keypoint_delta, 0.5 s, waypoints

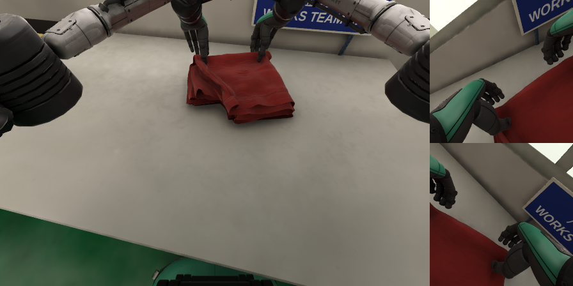R 143 285 579, -11 99 -7, -13 5 99, 44, tips 15 17 124, 21 76 125, 4 76 125, -12 76 121, -27 78 110. L -32 283 560, 12 99 -4, 3 -5 -100, 44, tips 15 -17 124, 21 -76 125, 4 -75 125, -12 -75 122, -27 -77 109. Base. Head 0 38. Camera 1151, 0 81 58, 100 0 0

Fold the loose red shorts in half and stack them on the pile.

R500493501499501507500499499t500501500i500499500m500499500r500500500l500500500 L500492501500502507500500498t500500500i500501500m500500500r500499500l500499500 B500500500
